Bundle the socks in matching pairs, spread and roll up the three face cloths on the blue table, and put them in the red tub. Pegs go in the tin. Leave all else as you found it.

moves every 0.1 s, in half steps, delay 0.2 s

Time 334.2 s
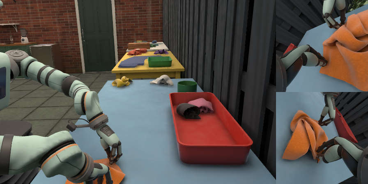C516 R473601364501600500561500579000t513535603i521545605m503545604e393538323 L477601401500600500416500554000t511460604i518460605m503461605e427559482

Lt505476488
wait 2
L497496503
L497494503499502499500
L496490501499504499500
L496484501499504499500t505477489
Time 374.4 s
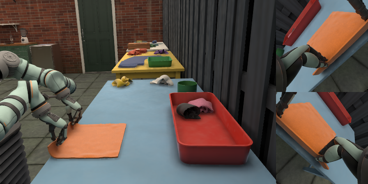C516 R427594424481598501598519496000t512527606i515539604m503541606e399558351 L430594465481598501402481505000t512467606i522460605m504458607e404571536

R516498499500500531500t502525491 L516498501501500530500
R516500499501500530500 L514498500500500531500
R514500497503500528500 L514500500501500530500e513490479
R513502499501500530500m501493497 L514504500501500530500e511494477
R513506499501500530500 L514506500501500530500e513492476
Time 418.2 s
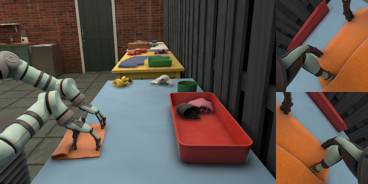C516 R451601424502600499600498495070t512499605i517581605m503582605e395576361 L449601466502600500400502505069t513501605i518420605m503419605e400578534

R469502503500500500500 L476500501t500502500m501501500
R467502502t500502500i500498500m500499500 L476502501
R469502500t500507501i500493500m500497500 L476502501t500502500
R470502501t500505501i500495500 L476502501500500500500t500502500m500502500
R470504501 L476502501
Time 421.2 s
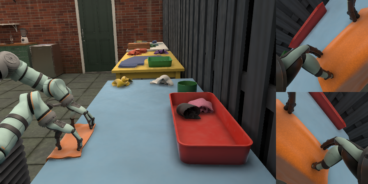C516 R435601425502600500600498495057t513506604i518575606m504577605e390581359 L437601467502600500400502505065t512499605i517420606m504421605e396582536

Lt501500500
hold
hold
hold
hold
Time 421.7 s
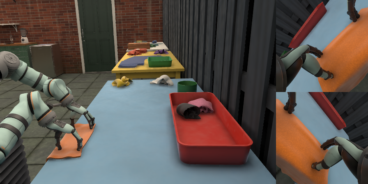C516 R435601425502600500600498495057t513506604i518575606m504577605e390581359 L437601467502600500400502505066t512499605i517420605m504421605e396582536

hold
hold
hold
hold
hold
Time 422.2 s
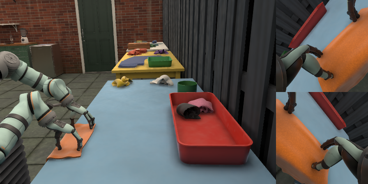C516 R435601425502600500600498495057t513506604i518575606m504577605e390581359 L437601467502600500400502505066t512499605i517420605m504421605e396582536

hold
hold
R503504500 L504504499
R511504500501500501500 L513502499499500501500
R521504499t500501500 L521502499
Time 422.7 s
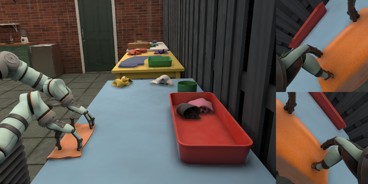C516 R436601425502600500600498495058t513506604i517575606m504577605e390581359 L437601467502600500400502505066t512499604i517420605m504422605e396582536

R530504499500500503500 L530502499500500503500
R538502498 L537502497
R545502497501500504500m500500501 L544502496500500503500t500498500
R545504497 L545502497
R545504497i501500500 L547502498t500498500
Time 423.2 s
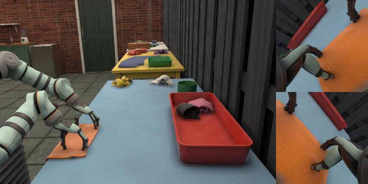C516 R442601425500600500600500495057t512504604i517573606m504575605e392579360 L444601466500600500400500505066t513500604i517420605m504423605e398580535

R545504497t500502500 L547502498i501500500
R547504496t500503500m500501500 L547502498t500498500
R547504496i499500500 L547502498m499500500
R545502497 L545502497499498501500
R545502497i500499500m500501501 L545502497t500498500
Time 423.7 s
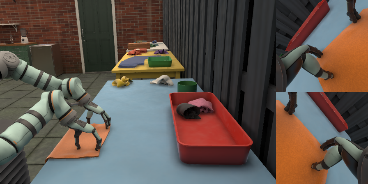C516 R454601424499600500600501495054t513506604i518572606m504572605e396576362 L456601466499600500400499505064t513499604i518421606m504423605e402577532

R545502497t500502501 L547502498i500499500m500501500
R545502497 L547502498i500499500
R545502497t500502500 L544502498i501500500
R540504497 L538502498
R533504498 L531502500
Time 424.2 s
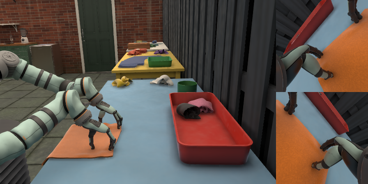C516 R467601424499600500600501495050t513507605i518569605m504570605e400572366 L469601465499600500400499504061t513497604i517422606m503425605e406573527

R524502499t500502500m500501500 L524502499t500498501i500499500
R516502499 L517502500
R507502499 Lt500498500
Ri499500500
L500502500
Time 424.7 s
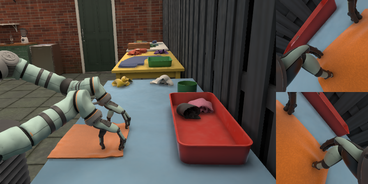C516 R475601424499600501600501495048t513509605i518569605m504570605e403569370 L477601465499600499400499504060t513497605i518424606m504425605e409571524

hold
Ri501500500 L500500500
R500492500499500501500i501500500m500501501 L500490500
R500480500t500503500i500497500m500498501 L497480500503502503500t500497500i500501500m500503501
R496472499499500501500t500505500i500495500m500495500 L494472500t500492500i500507499m500509500
R487468499i500495500 L489468500t500489500i500510500m500512500
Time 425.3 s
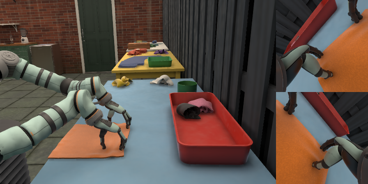C516 R476600424499600500600501495048t513509605i518569605m504570605e403569370 L478600465499600499400499504059t513495604i518423606m503425605e409570524

R466470500t500504500i500496500m500495500e499492484 L466470500t500496500i500511500m500505500
R443476500m500499500 L442474499t500497500i500505500m500505500
R425482502500500500500t500507499i500495499m500498500 L424480500500500500500t500497500i500505500
R415486503499500499500t500501500i500499500m499500500 L415486500500500497500t500497500i500502500m500502500
R415492503500500497500t500504500i500497500m500497500 L417492499t500499500i500502500e483514523
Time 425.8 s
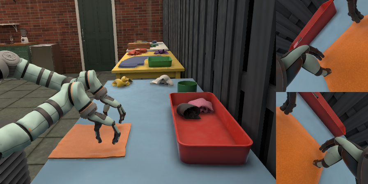C516 R469594423499600500600501495036t513515605i518563605m504564605e402568366 L471593465499600500400499505040t513487605i518435606m504435605e409570526

R419496502t500498500i500502500m500499500 L421498500500500500500t500498500i500502500m500501500
R421498503499500499500i500502500m500499500 L424500500501500499500t500499500i500501500m500501500
R419500504499500499500 L422500502500500497500m499500500
R419502504500500497500 L422502502500500497500m500499500
R422504504500500497500 L425502502500500497500
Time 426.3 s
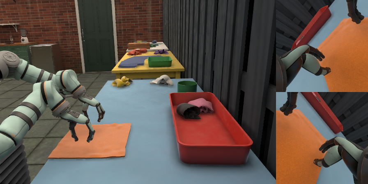C516 R447592424502600500600498495033t513517604i518562605m504563605e396573359 L449592465502600500400502505034t513484605i518438605m504438605e403574533

R428506504499500499500 L432504500501500499500
R436506504499500499500 L442508502501498499500
R452512503499500496500 L455512500500500497500
R467516502499500496500 L469516500500500494500
R479520501499500496500 L479520501500500494500
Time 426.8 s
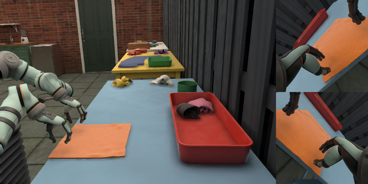C516 R427593425506600500600494496034t513516604i518563605m504563605e392578357 L431593465506600500400506505034t513484605i518438605m504437605e399579535

R487520501500500497500 L486520500
R493512501 L492512500501500499500
hold
R497498500
hold
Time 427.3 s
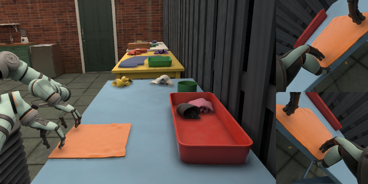C516 R423598425510600499599490496034t513516604i518563605m504563605e388581356 L426598466510600500401510505034t513484605i518438605m504437605e395583537

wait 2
R497500500500500497500 L499500499
R497504500 L497504500499500499500
R497508500 L497510500
R497510500500502497500 L497512500499500499500
R494508500500502489500 L492510500499500490500
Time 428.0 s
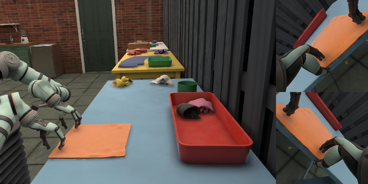C516 R423599425511599499599489496034t513516604i518563605m504563605e387582356 L426599465510599500401510505034t513484605i518438605m504437605e394583537

R492506500500500480500 L484506501499500482500
R487506501500500477500 L482504501499500476500m500501500
R487506501499500476500 L482506501499500473500
R487504501499500473500 L483506500499500473500
R486504500499500473500e497500494 L486506500499500473500e494500509
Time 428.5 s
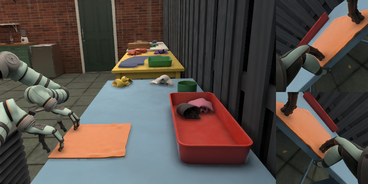C516 R422602425523597499597477495035t513516604i518563605m503563605e384584355 L424602466522597499403522505034t513484605i518437605m504437605e391585539

R486506500499500473500i500499500e500498494 L486506500499500473500e499498507
R487506501499500473500m500499500e497500497 L487504501500500475500e497500506
R487504501500500475500e496502499 L487504501500500475500m500502500e496500504
R487504501499500476500e497502500 L486506500497500475500e497500503
R489504500499500479500m500498500 L489504500497500477500e497502500
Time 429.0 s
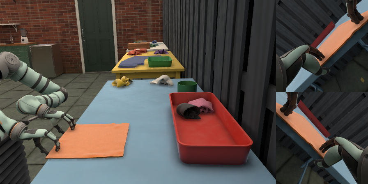C516 R419604425547588498588453495035t513516604i518563605m503563605e383585354 L421603466546589498412546504035t513484605i518437606m504437605e389586542

R492504500499500482500 L492504500499500482500e499502499
R494502500500500486500 L494502500500500486500
R494500500500500492500 L494500500500500492500
R496500501499500496500
hold
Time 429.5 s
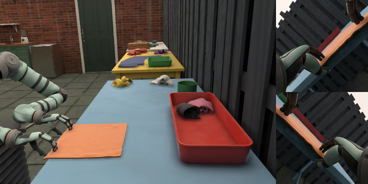C516 R417605426563577497577437496034t513516604i518563605m503563605e382586354 L419605466563578496423563504034t513484605i518437606m504437606e388587542

hold
R500496500t500502500i500497500m500496499 L500496500t500497500i500504500m500504500
R503494500t500504500i500495500m500494500 L503494500t500495500i500506500m500506500
R503494500t500504500 L503494500i500506500
R503494500t500504500i500495500m500495500 L503496500t500495500i500506500m500506500
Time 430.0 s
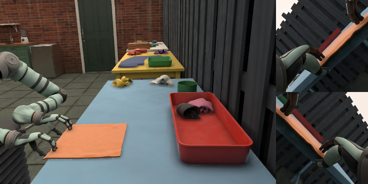C516 R417605426565576496576435496033t513516604i518562605m503562605e382586354 L419605466564577496423564504033t513483605i518438606m503438606e387587542

R503494500t500503500i500495500m500494499 L503496500t500496500i500507500m500506500
R503494500t500503500i500495500m500494500 L503494500t500496500i500507500m500506500
R503494500t500504500i500495500m500494500 L503496500t499496500i500508499m500507499
R501494499t500504500i500494500m500494500 L503496500t499496500i500508499m500507499
R501494499t500504500i500494500m500494499 L503496500t500495500i500508499m500507499
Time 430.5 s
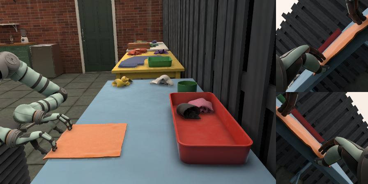C516 R419604426565576496576435496021t513521604i518555605m503555606e382586354 L421603466564577496423564504019t513477605i518446606m504445606e388586542

R503496500t500504500i500494499m500493499 L501496499t500495500i500507499m500507499
R503496500t500505500i500493499m500493499 L501496499t500495500i500508499m500507499
R503494500t500506500i500493500 L503496500t500495500i500508499m500507499
R504494499t500502499m500499499 L503496500t500494499i500508498m500507499
Rt500502499i500491498 L503496500t500492499i500503499m500507499
